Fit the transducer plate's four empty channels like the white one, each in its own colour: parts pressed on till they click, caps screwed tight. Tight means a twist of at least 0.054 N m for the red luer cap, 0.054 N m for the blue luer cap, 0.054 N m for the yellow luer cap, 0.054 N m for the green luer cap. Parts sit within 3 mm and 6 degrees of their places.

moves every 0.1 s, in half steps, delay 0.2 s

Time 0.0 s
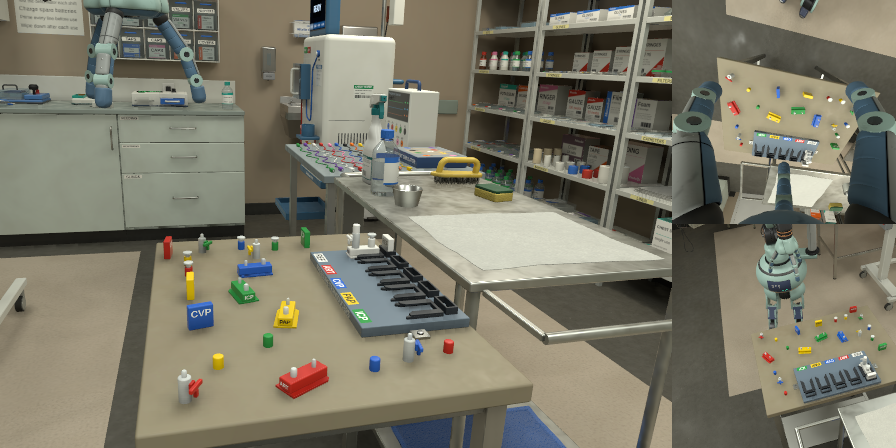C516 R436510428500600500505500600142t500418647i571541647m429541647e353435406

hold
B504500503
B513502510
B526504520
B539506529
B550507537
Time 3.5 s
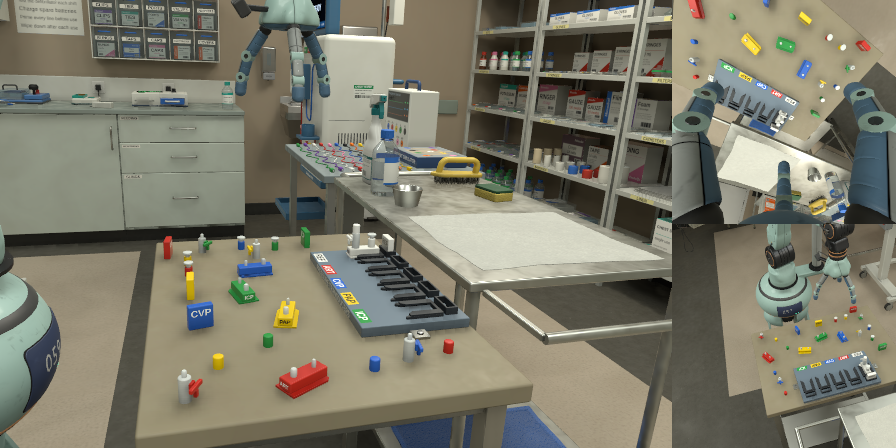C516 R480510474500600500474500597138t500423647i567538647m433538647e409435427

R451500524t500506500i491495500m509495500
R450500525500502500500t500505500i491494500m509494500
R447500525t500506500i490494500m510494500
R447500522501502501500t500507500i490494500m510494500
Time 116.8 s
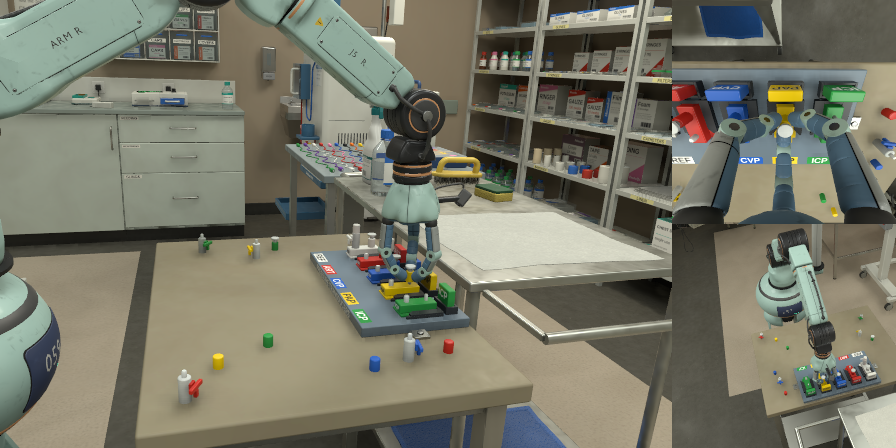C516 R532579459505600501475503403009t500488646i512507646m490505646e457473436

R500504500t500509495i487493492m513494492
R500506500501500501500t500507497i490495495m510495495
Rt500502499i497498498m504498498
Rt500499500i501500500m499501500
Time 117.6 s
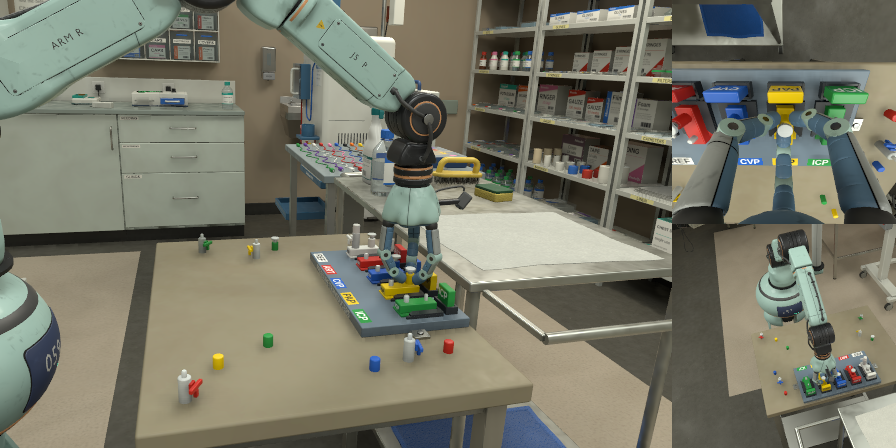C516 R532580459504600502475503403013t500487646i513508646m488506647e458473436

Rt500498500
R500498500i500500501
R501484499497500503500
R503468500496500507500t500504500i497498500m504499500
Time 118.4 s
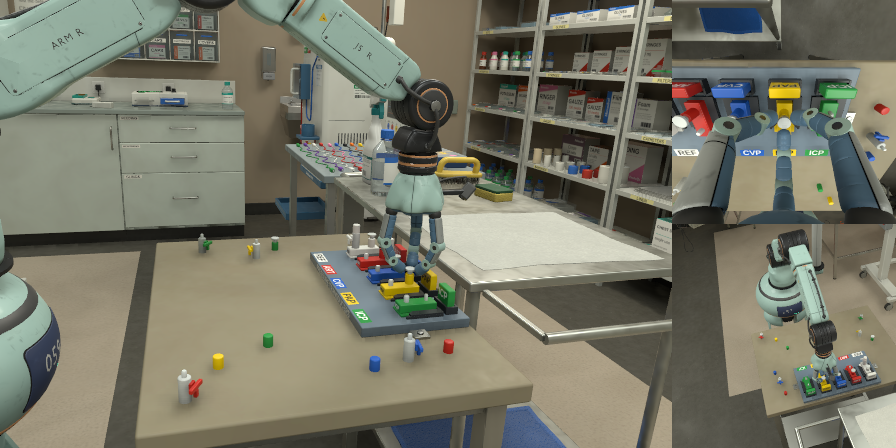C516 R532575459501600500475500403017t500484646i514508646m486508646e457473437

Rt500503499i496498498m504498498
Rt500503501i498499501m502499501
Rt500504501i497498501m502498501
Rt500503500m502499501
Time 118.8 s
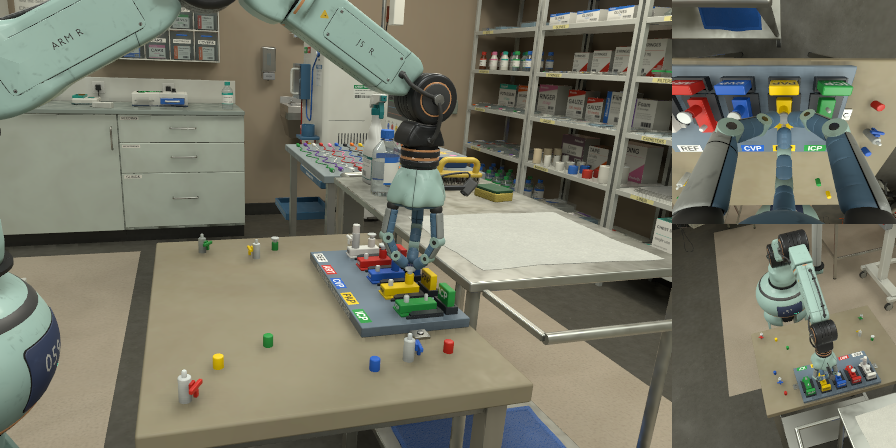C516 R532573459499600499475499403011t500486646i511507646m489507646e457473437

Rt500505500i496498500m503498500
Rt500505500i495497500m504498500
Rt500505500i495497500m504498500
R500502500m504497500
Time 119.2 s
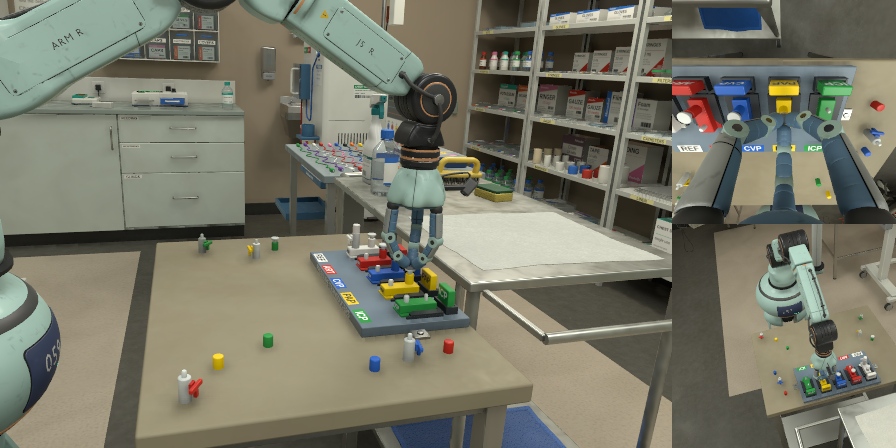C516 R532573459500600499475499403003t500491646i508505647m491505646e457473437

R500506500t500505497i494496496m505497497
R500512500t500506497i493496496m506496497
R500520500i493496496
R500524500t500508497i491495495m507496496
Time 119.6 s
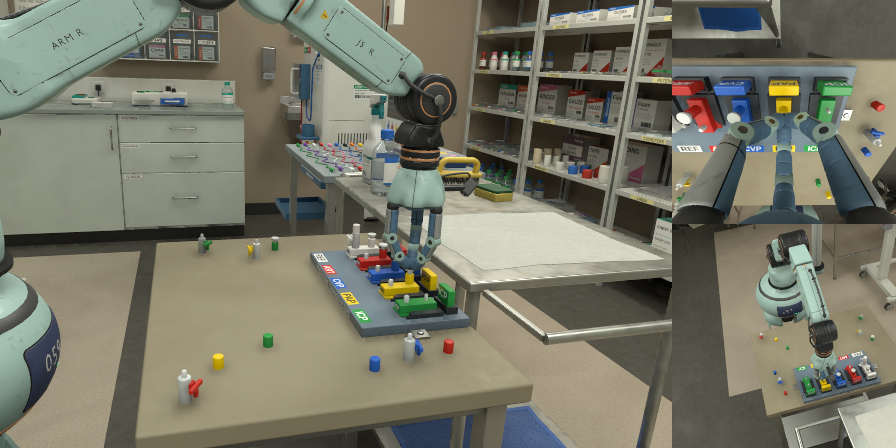C516 R532574459500600499475499403000t500493648i507504648m493504648e458473437

R500528500t500512494i486492491m512493493
R499530501t500514493i483490489m515492491
R499530501m514491491
hold
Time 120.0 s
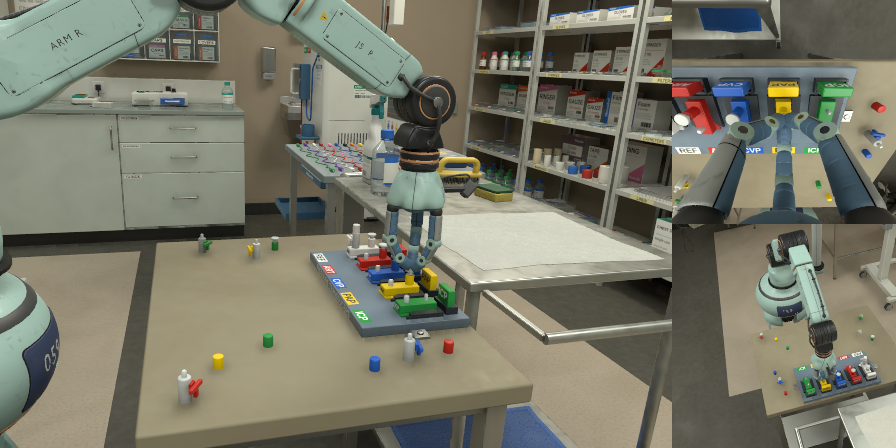C516 R532574459500600499475499403000t500493647i507504648m494504646e458474437

R497530500
hold
hold
R497510500
R494490503t500513493m513492492
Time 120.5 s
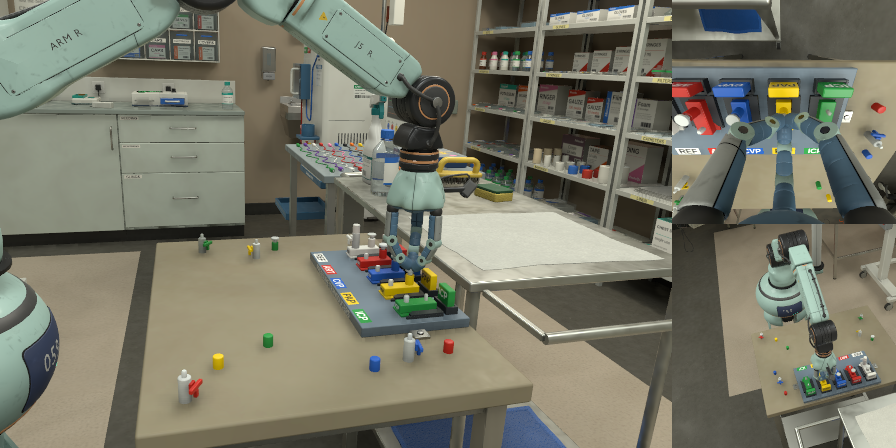C516 R532574459501600499475500403000t500494647i507505648m495504646e458474437

R477470522t500506495i490494493m507495495
R453458547t500494498i503501497m496502498
R430472566t500486499i512506499m488506500
R417490581t500486500i512507500m488507501
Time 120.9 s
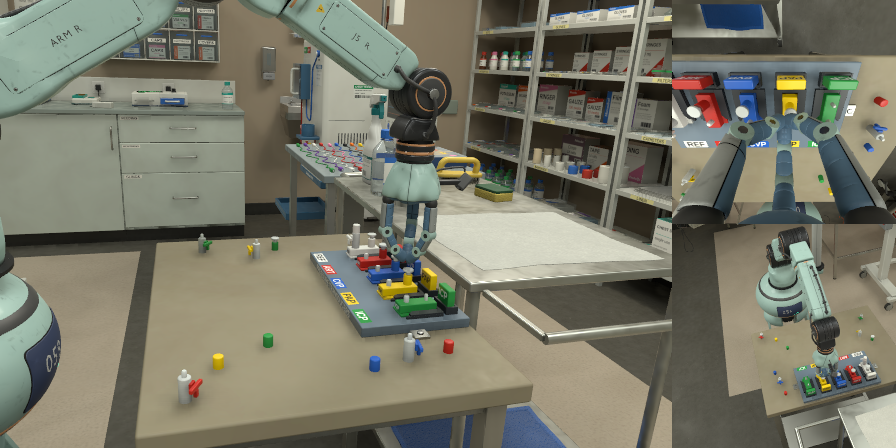C516 R529570462500600499475499403000t500493647i506504647m494504646e456471437

R410498588t500490501
R410500588
R410500585
R410500588
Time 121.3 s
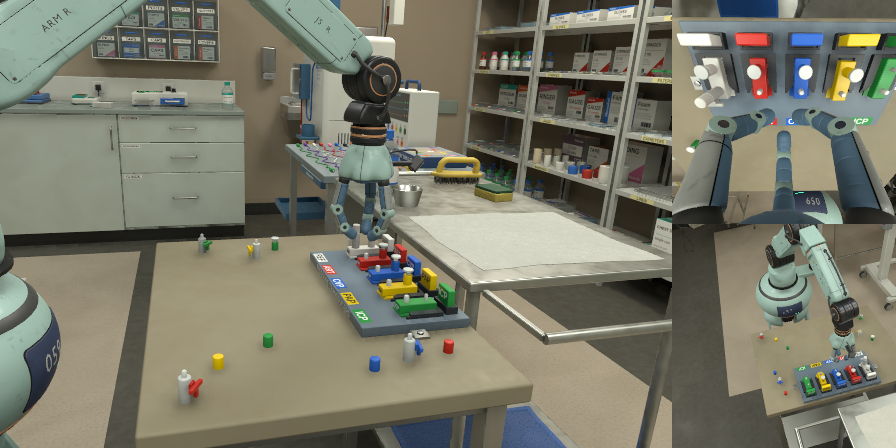C516 R511568479500600499475499403025t500479646i517510646m482510646e446462444

R410500588
R410500588
R410502588
R411508584
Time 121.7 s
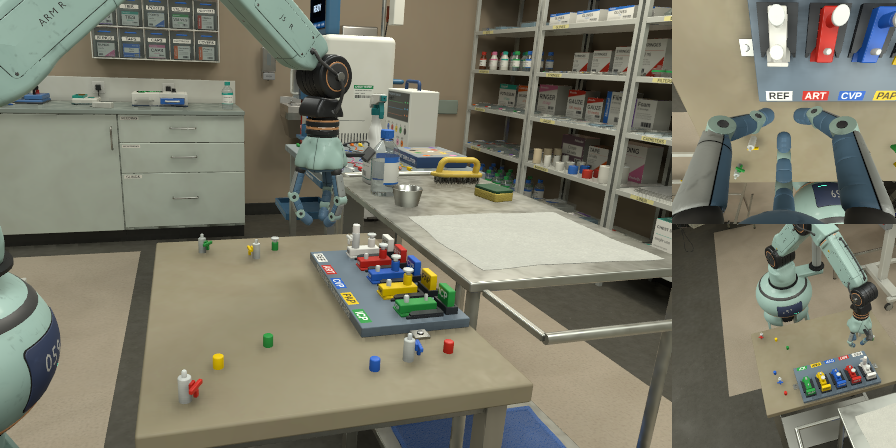C516 R492568498500600499475499403027t500478647i518511646m481511647e437458452

R423526573
R439546558
R465550536
R485542514
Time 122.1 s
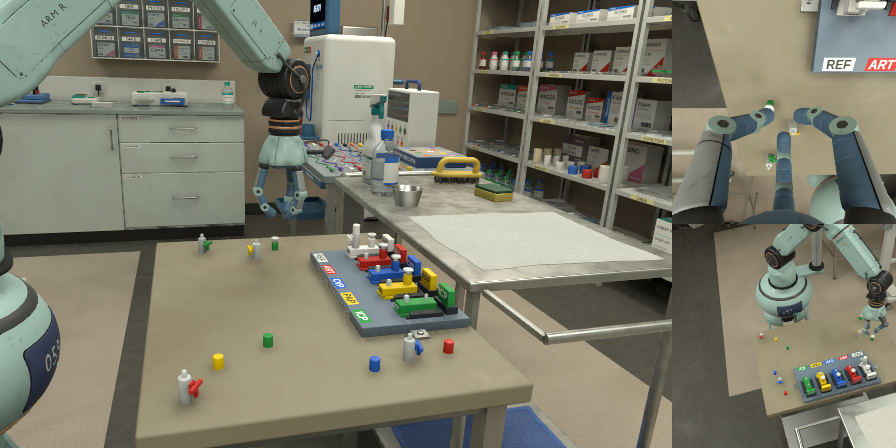C516 R474572515500600498475499403027t500478647i518511646m481511647e430458460

R497522503503500500500
hold
R500500500
hold
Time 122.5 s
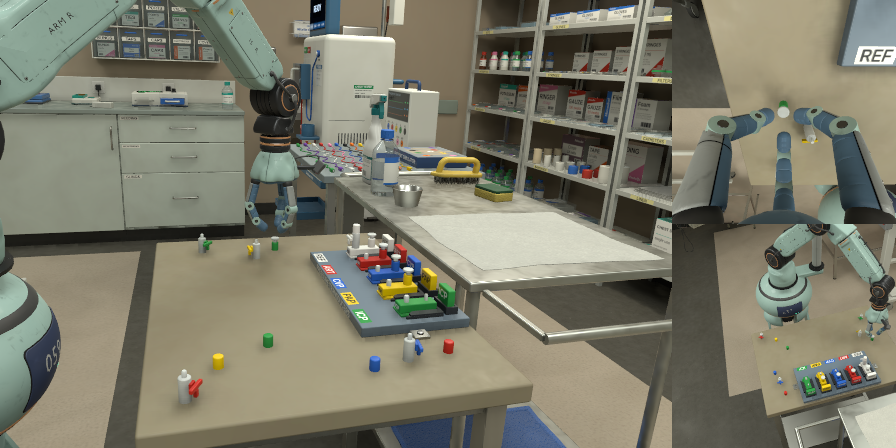C516 R471579519500600499475499403027t500478647i518511646m481511647e430462465

hold
hold
R500518500
R500536500
R500542500
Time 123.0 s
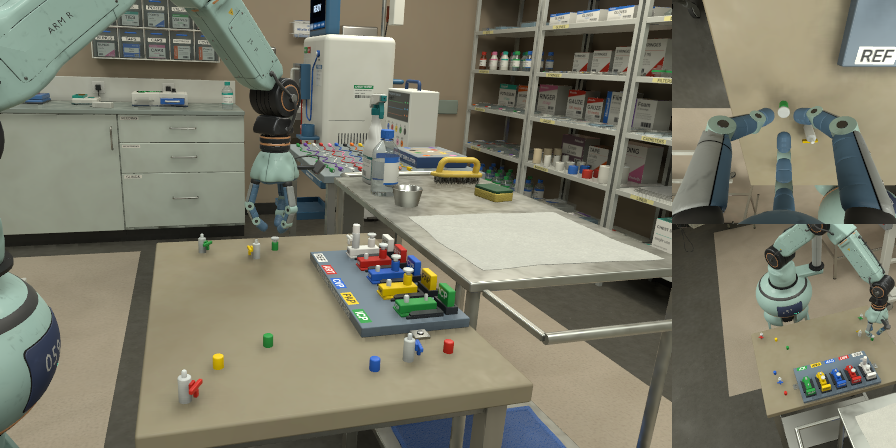C516 R471579519500600500475500403027t500478647i518511646m481511647e430462465

R500536500
R500524500
R500512500
R500504500
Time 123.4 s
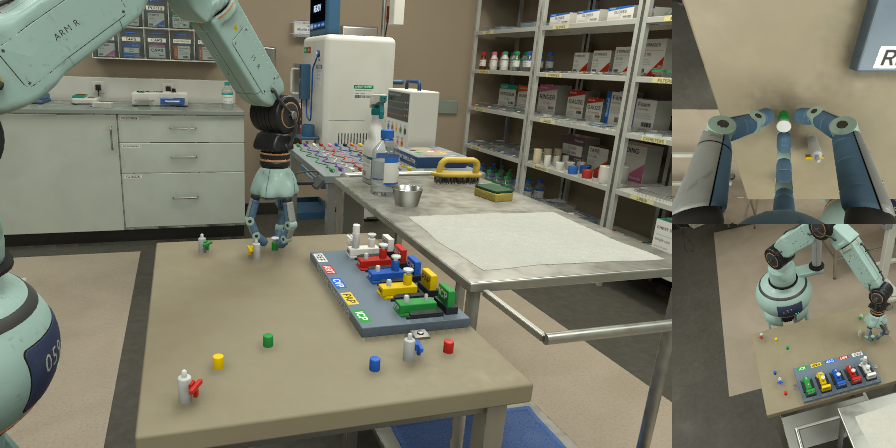C516 R471587519500600499475499403027t500478647i518511646m481511647e432466468

hold
Rt500505500i496497500m504498500
R500500500
Rt500505500i496497500m504498500
Rt500505500i496498500m504497500
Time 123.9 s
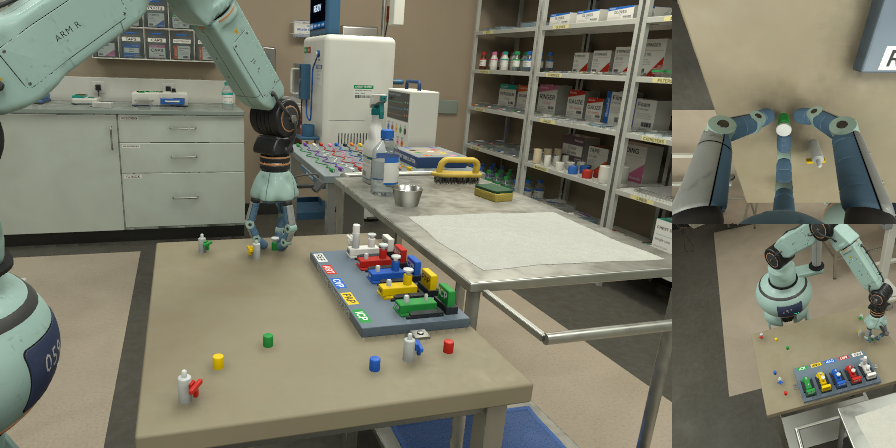C516 R471588519500600500475500403026t500479647i518510647m482510647e433467468

Rt500505500i496498500m504497500
Rt500505500i495498500m504497500
Rt500505500i495497500m505498500
Rt500502499i497498499m503499499
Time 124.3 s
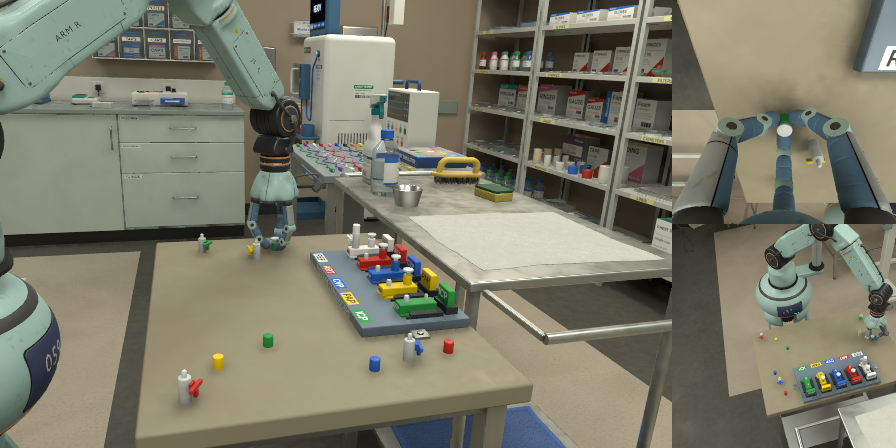C516 R471588519500600500475500403014t500486647i513507647m487507647e433467468

Rt500505496i493495495m508496495
Rt500509495i488493492m512493492
Rt500510495i487493492m512493492
Rm511493493
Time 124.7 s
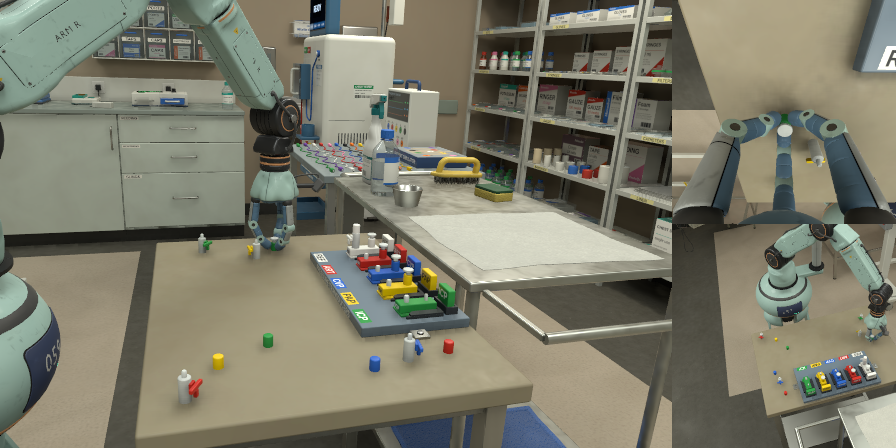C516 R471588519500600500475500403011t500488647i512507647m489507647e433467468

hold
hold
R501480499t500506497i491495495m507496496
R504458496
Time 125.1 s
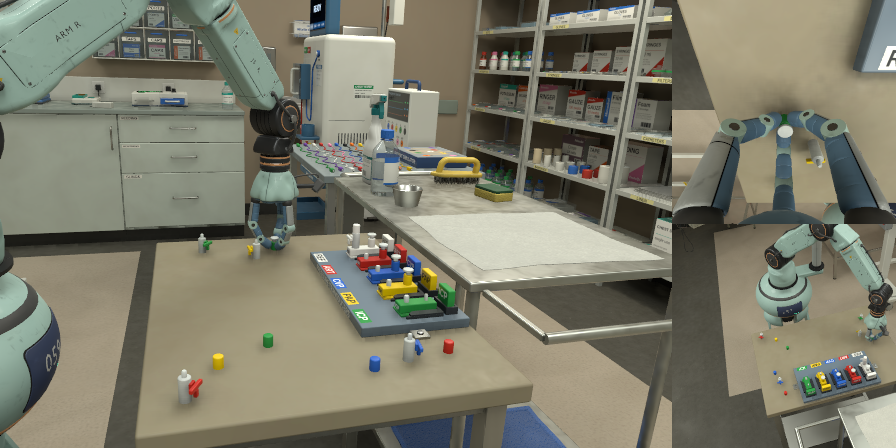C516 R471588519500600500475500403009t500488646i511506647m489506646e433467468

R519436477m508496496
R540426455i492495495
R560442432
R572468416
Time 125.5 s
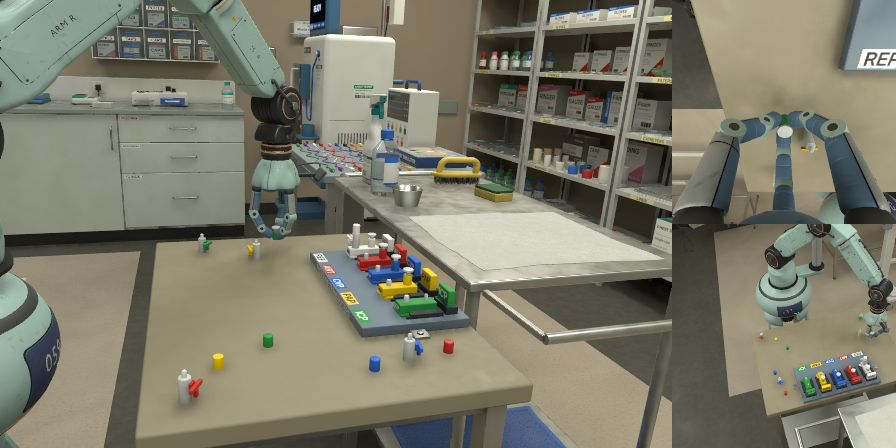C516 R473580517500600500475500403009t500488646i511507646m489506646e431462464

R579488409t500507496i490494494m509495495
R581498408t500508496m509494495
R582502406
R581500408i489493494m510494494
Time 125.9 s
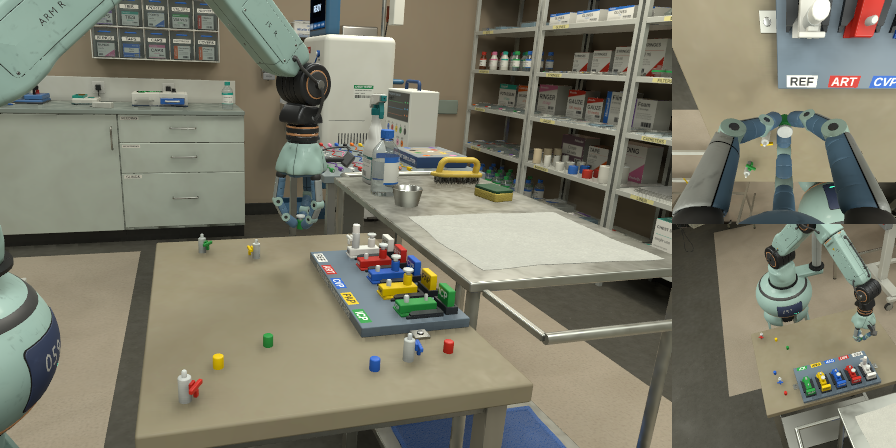C516 R487571500500600500475500403009t500488646i511507646m489506646e435457454

R581500408t500508496m511494494
R581500408
R581500408499502499500t500509496i488493493
R581502408
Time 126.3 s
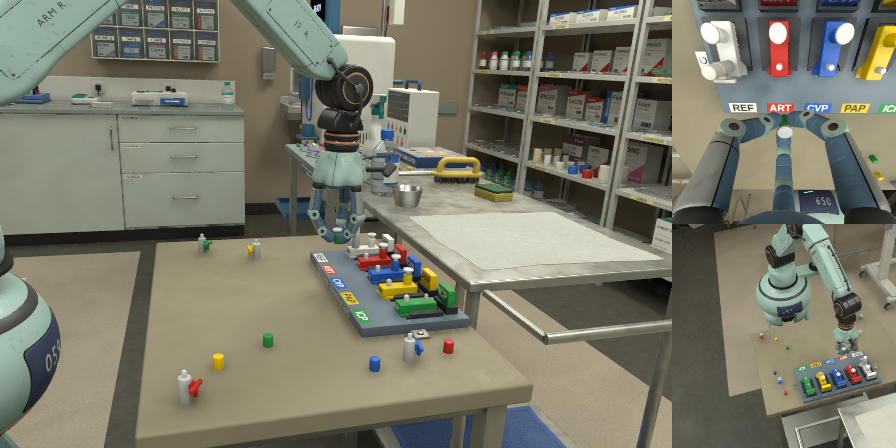C516 R505572479499600500475500403009t500488646i511506646m489506646e443459445

R581502408
R578502408
R575504413
R563510427
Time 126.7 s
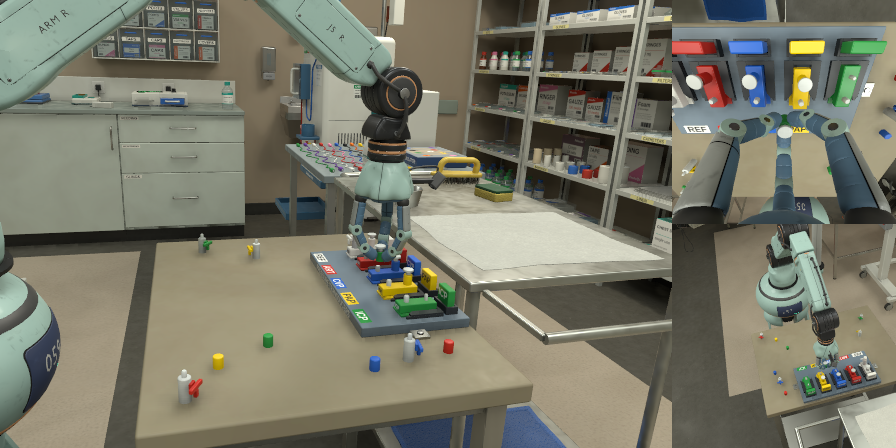C516 R522572459499600500474500403009t500489646i511506646m489506646e451465436

R541522453
R519528479
R504520496
hold
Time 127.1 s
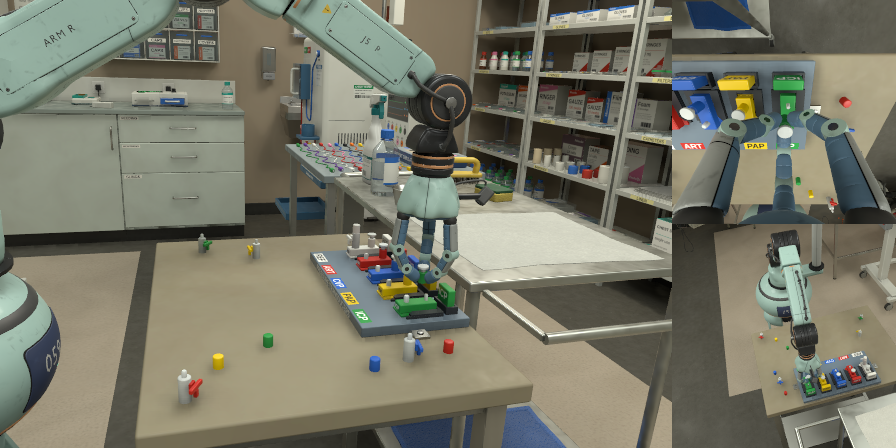C516 R535574443499600500474500403009t500489646i511506646m489506646e459473429

hold
R500500500
hold
hold
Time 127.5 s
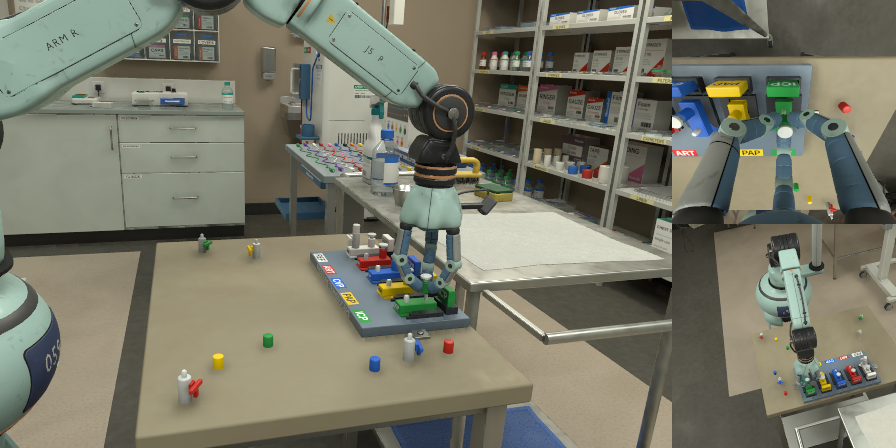C516 R536577443500600500474500403009t500489646i511506646m489506646e460474429

hold
R503502503498500504500
R507504504496500507500
R506506503496500507500
hold
R497504500i487494493m511493494
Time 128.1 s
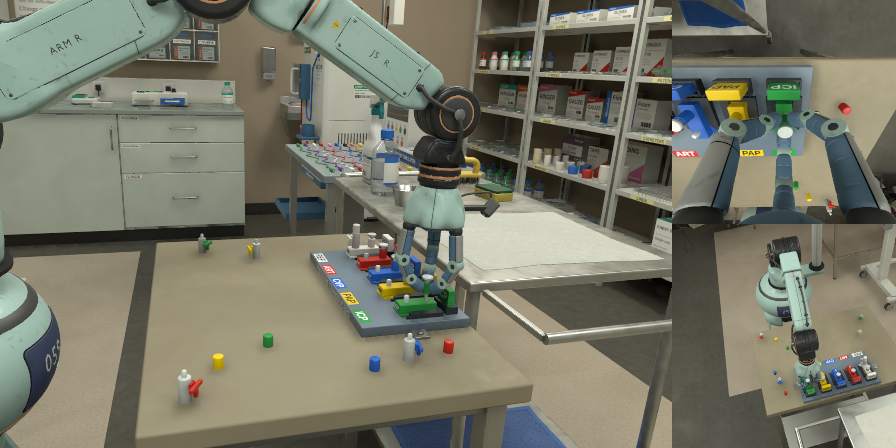C516 R537577443497600498474497403009t500489646i511506646m489506646e461477430

R497504500
R500506500
R500508500
R500506500
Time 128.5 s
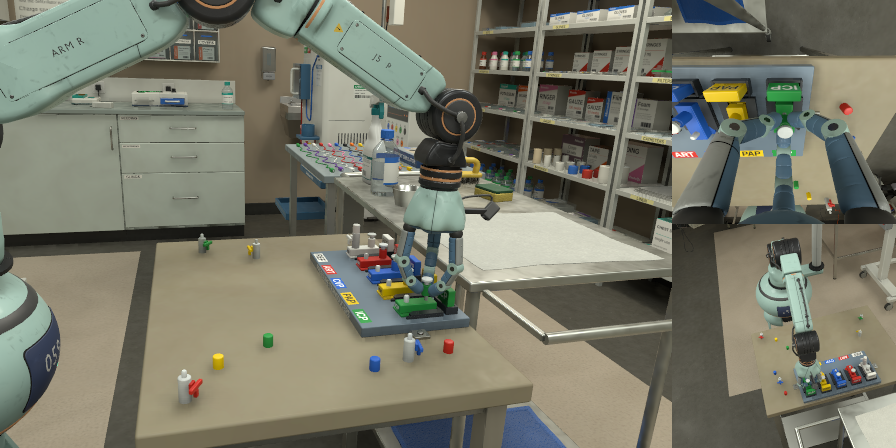C516 R536578443496600497474496403009t500489646i511507646m489506646e462478430

hold
hold
R500504500m512493493
R500508500t500507497i490494495m509494495
Rt500502499i496498499m503498499
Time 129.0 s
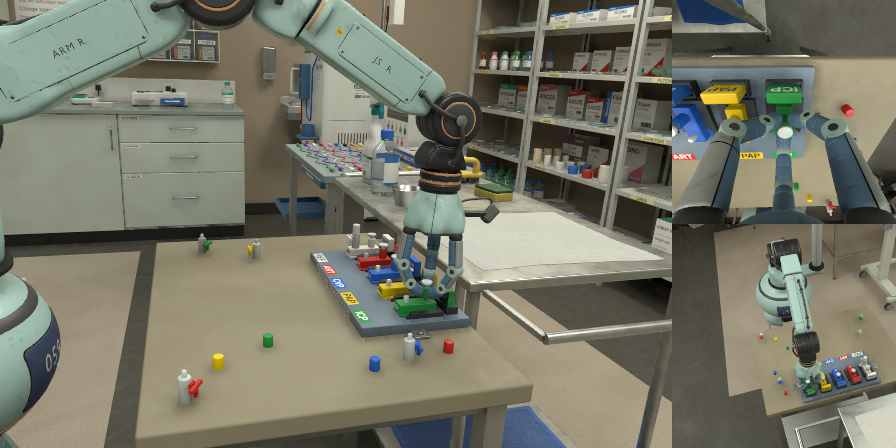C516 R536579443496600497474496403009t500489646i511507646m489506646e462478430

Rt500499500i501501500m499501500
Rt500497500i503502500m497502500
Rt500495500i504503500m496502500
Ri503502500
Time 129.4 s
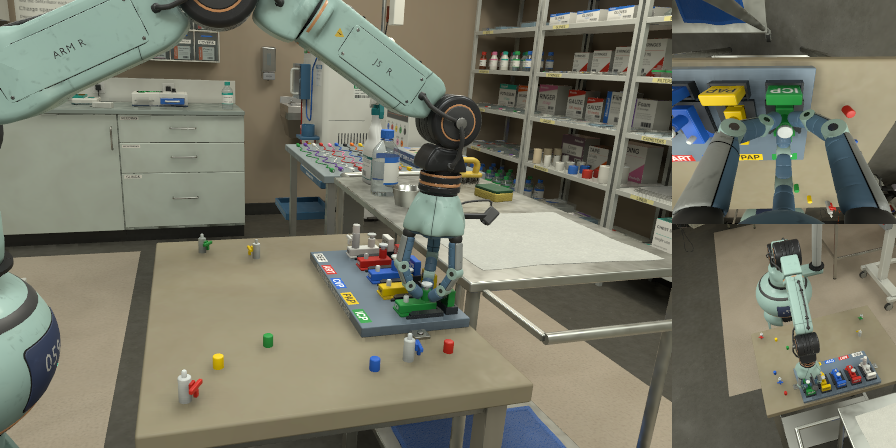C516 R536580443496600497474496403011t500488646i512507647m488506647e462479430

Rt500497500i502501500
Rt500498500m499501500
R500498500501500499500i501500500m499501500
R500482500502500496500
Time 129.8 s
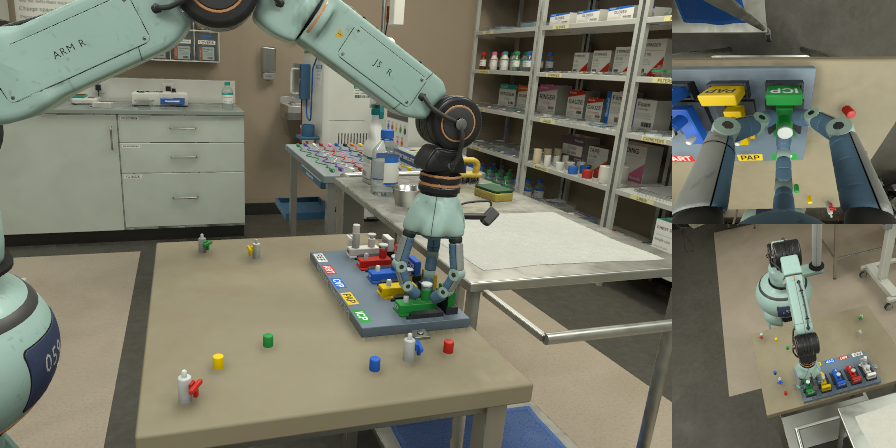C516 R536580443496600497474496403020t500483646i515510647m484508647e462479430

R500468497502500496500t500504500i497498500m503499500
R499468499502500496500t500503499i496497498m505498498
R499478499502500496500t500503500i497498500m503498500
R500488500t500503499i496498498m504498498
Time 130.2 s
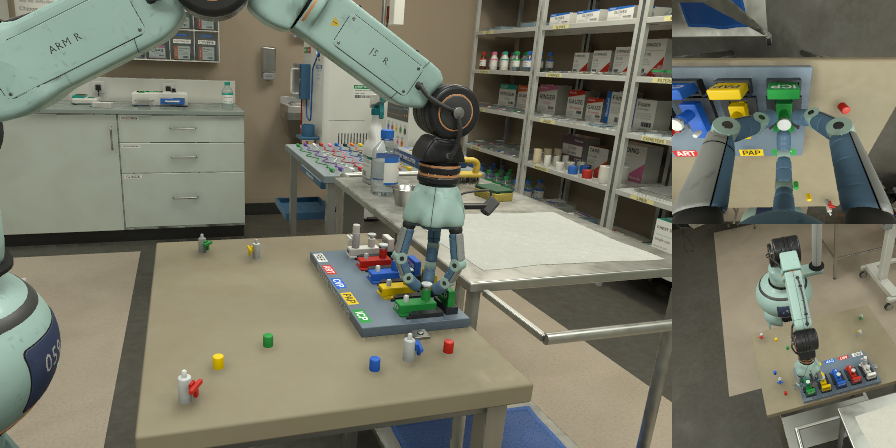C516 R536576443498600498474498403018t500484646i515509647m485509647e461476430

Rt500501501i500500501m500500501
R500500500t500503499i496498498m504498498
Rt500503501i498499501m502499501
Rt500504500i498498501
Rt500504501i498499502m502499502
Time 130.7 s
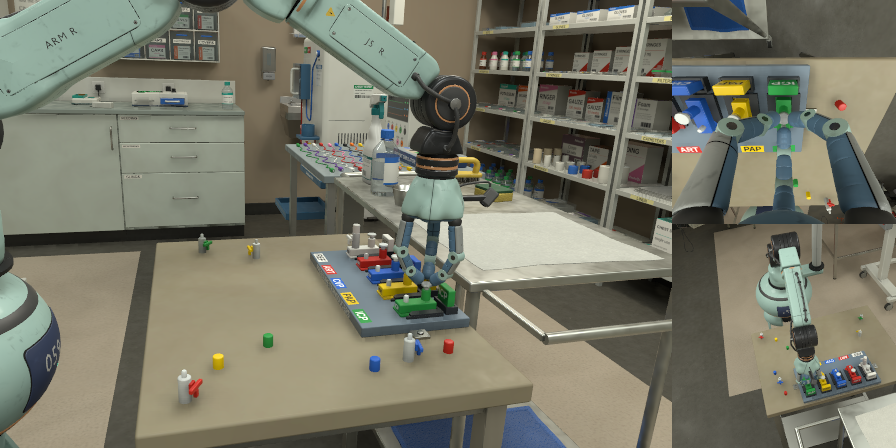C516 R536574443500600499474499403011t500487646i512507646m488507646e459473429

Rt500505500i497498500m503498500
Rt500505500i495497500m504497500
Rt500504500i495497500m505497500
R500504500t500501499i499499499m501499499
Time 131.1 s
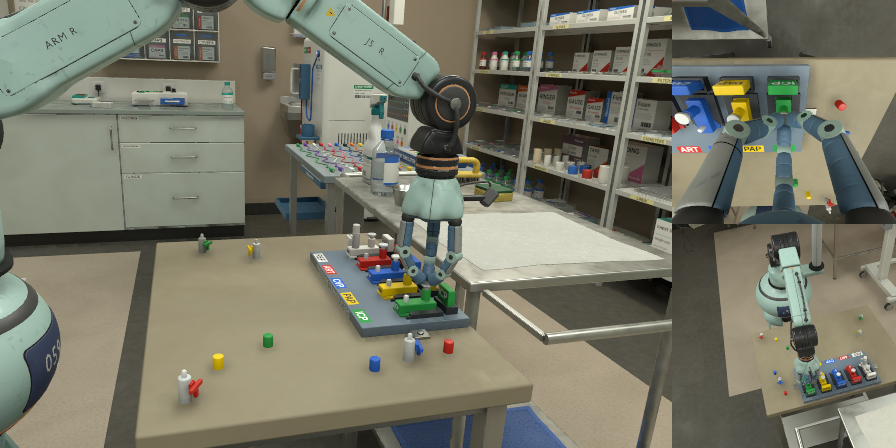C516 R536574443500600499474499403003t500492647i509505647m491505647e459473429

R500510500t500505497i494497496m506497496
R500516500t500508496i491495494m509495494
R500520500t500509496i490494494m510494494
R500524500t500510495i488493493m511493493
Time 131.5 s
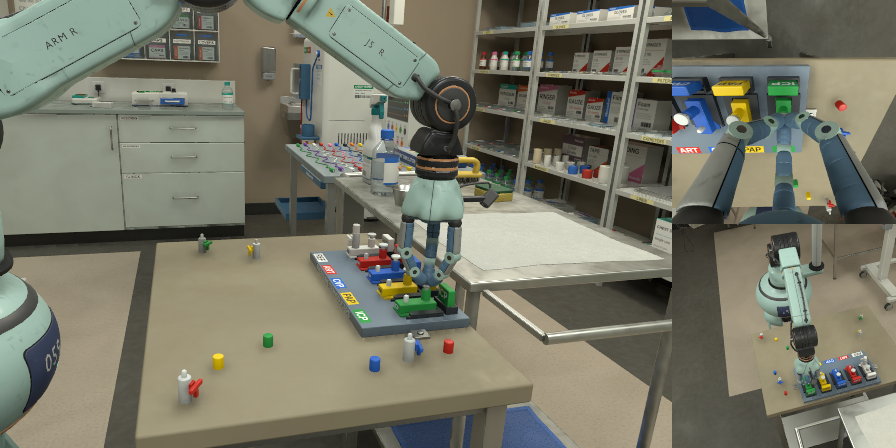C516 R536574443500600499474499403001t500493647i508505647m492505647e460474429

R500528500t500510495m513492493
R500530500t500511495i486491492m514491492
Rt500512494i485491491m515491491
Rt500513493i484490490m516490490
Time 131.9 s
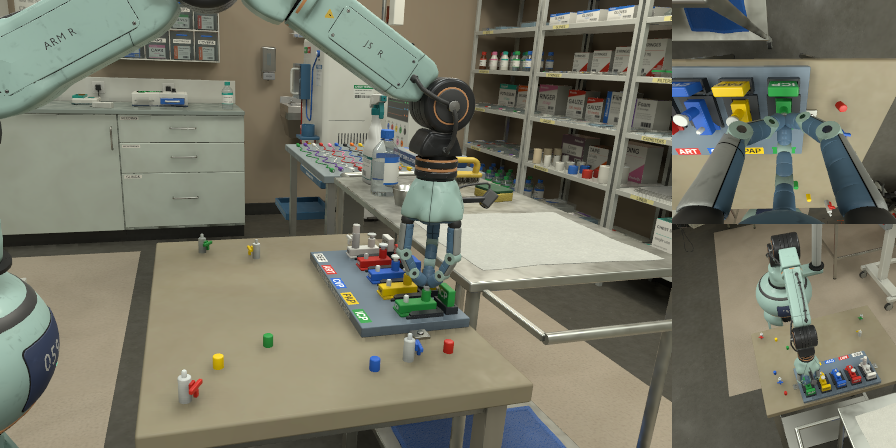C516 R536574443501600499474499403001t500493647i508505647m492505647e460474430

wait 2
R500510500
R496490496500494503500i485490490m515490490
R474470478500470503500t500506496i491494494m509494494
R446456457500444500500t500493499i503501498m497501498
R424470440500424500500t500484500i513507500m487507500
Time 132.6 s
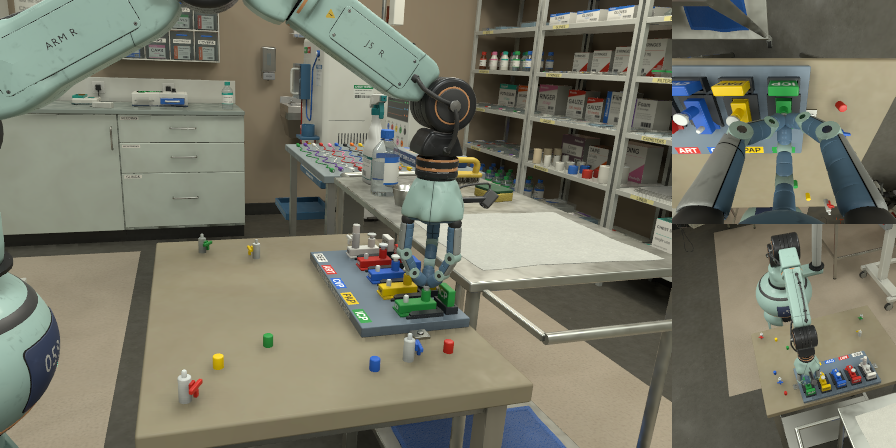C516 R536574443500600499476499403001t500493647i508505647m492505647e459473429

R413490431501412501500t500484501i513507501m487507501
R409500426501408501500
R407500428500406500500t500496500
R407500428499406501500i502501500m498501500
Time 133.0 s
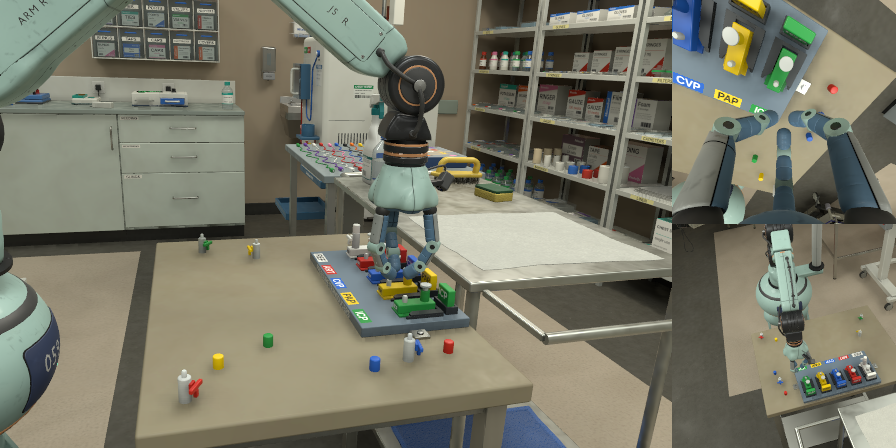C516 R521568431500600500527499404021t500481646i515509646m485509646e449458423

R407500428499406501500
R409500426499406501500
R409500426499406501500
R407500428499406501500
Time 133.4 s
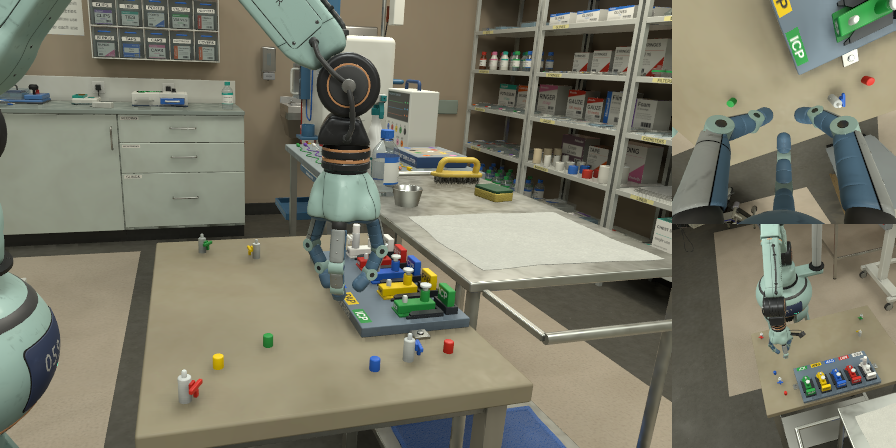C516 R501568416501600500582499443030t500477646i520511647m480511647e436447417

R407500428499406501500
R409502426499406501500
R412508429499408501500
R424528440499414501500
